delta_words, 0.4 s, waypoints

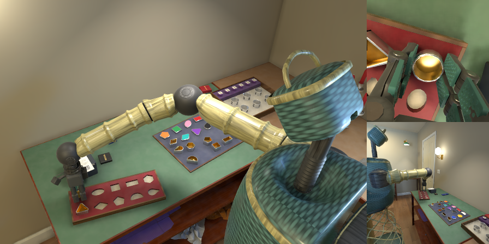R -380 1113 841, 0 100 -1, -34 1 94, 39. Camera 1156, 3 65 76, 100 -4 0

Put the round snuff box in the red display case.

R down 1 ccw 1 open 15
